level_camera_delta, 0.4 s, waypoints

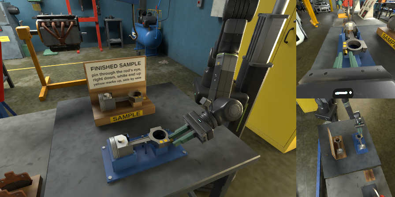R 95 410 398, -87 37 -32, -36 -4 93, 20. Base. Camera 465, 0 52 85, 100 -1 0

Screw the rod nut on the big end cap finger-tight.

R500500501596500537500 B500500500
